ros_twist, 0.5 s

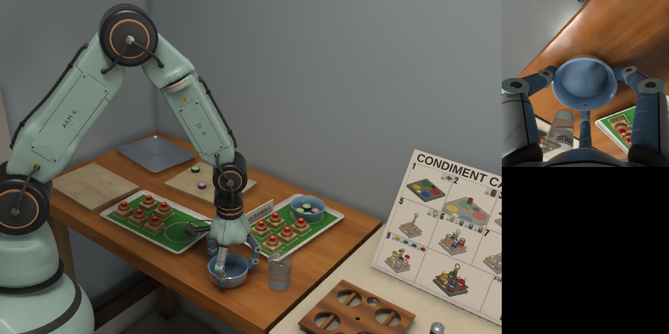R 291 -263 831, 1 0 -100, 94 33 0, 84, tips 0 -52 146, 44 26 146, -40 23 146. Base. Camera -535 -900 1663, 72 51 -48, 59 -81 3

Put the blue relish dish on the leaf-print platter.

twist: {linear: {x: 0.033, y: 0.097, z: 0.093}, angular: {x: 0.00, y: 0.00, z: 0.00}}
gripper: {position: 0.069}
thumb: {thumb_x: 0.000, thumb_y: 0.000, thumb_z: 0.000}
index: {index_x: 0.000, index_y: 0.000, index_z: 0.000}
middle: {middle_x: 0.000, middle_y: 0.000, middle_z: 0.000}
cmd_vel: {linear: {x: 0.000, y: 0.000}, angular: {z: 0.000}}
